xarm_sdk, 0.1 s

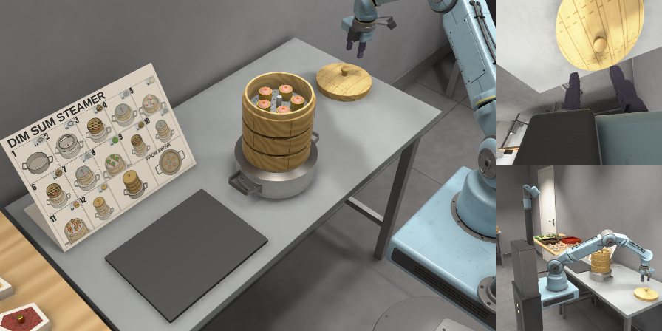R 638 -290 142, 0 0 -100, 96 -27 0, 41. Base. Camera -115 978 1085, 49 -51 -70, -72 -70 1
arm.set_servo_cartesian([637.7, -290.4, 141.6, -179.9, -0.2, 74.6])
arm.set_gripper_position(487)
base.move(0.0, 0.0, 0.0)

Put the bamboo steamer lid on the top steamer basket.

arm.set_servo_cartesian([653.9, -295.6, 104.6, -179.9, -0.2, 71.1])
base.move(0.0, 0.2, 0.0)
